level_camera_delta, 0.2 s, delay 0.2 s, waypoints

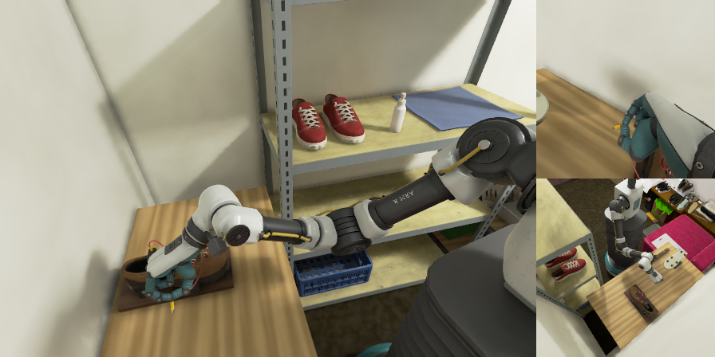R -237 534 289, -12 94 -33, -94 -21 -27, 0, tips 18 37 106, 20 50 108, 7 44 64, -10 42 57, -21 41 52. Base. Camera 734, -4 62 78, 100 6 0

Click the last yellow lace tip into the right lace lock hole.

R463507590531536497500t500504498i500497498m500500501r500500500l500500500 B500500501
